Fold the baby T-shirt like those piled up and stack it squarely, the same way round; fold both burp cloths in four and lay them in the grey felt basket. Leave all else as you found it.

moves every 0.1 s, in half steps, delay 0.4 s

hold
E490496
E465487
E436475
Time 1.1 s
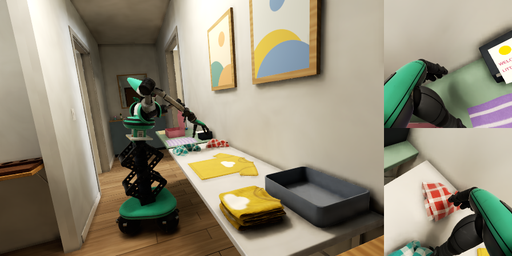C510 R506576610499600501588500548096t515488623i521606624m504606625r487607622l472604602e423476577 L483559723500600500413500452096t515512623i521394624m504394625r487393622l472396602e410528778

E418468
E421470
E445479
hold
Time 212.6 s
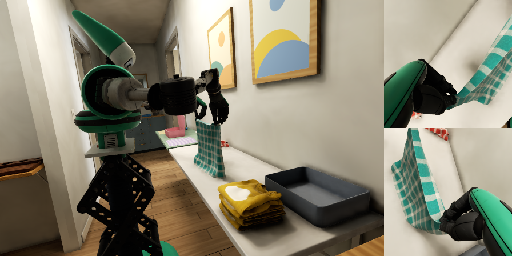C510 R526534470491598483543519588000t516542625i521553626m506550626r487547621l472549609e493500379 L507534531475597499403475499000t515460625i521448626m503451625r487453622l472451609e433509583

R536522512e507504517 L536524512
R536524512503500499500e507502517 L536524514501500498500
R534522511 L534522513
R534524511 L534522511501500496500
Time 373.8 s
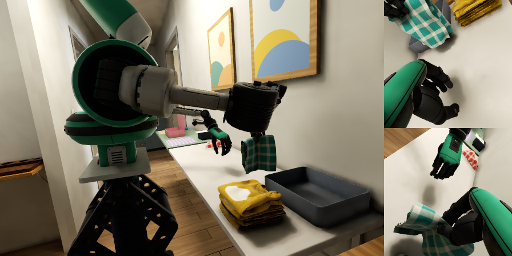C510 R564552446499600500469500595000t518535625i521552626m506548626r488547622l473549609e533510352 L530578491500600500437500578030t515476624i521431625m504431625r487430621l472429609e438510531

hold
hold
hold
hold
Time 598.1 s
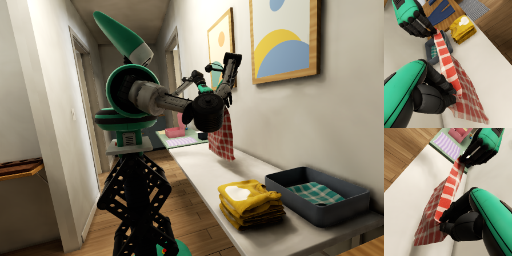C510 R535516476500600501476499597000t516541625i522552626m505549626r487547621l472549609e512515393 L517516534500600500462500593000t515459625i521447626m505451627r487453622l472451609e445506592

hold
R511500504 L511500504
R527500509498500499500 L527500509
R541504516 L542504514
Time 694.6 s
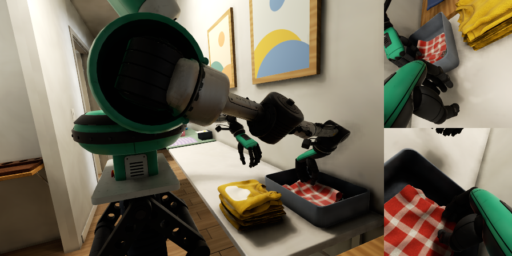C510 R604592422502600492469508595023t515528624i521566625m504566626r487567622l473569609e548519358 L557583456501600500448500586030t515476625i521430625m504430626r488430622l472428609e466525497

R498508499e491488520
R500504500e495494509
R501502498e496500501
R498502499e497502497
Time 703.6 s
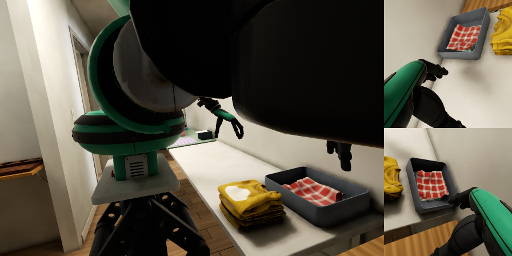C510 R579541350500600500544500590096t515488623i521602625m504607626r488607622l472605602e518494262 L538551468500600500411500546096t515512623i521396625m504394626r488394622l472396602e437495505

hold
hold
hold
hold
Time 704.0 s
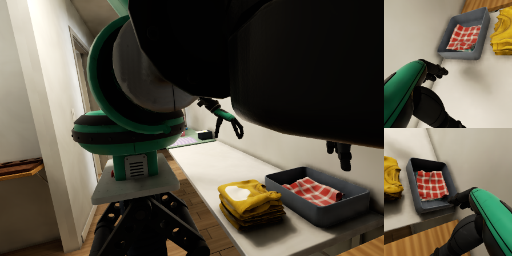C510 R579541350500600500544500590096t515488623i521602625m504607626r488607622l472605602e518494262 L538551468500600500411500546096t515512623i521396625m504394626r488394622l472396602e438495505

hold
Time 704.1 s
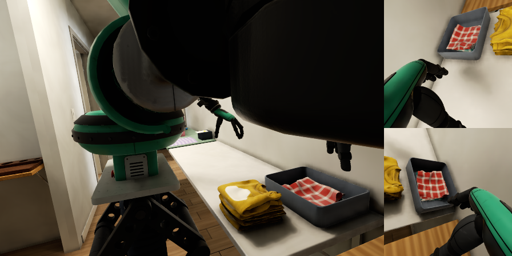C510 R579541350500600500544500590096t515488623i521602625m504607626r488607622l472605602e518494262 L538551468500600500411500546096t515512623i521396625m504394626r488394622l472396602e438495505

hold
hold
hold
hold
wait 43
done
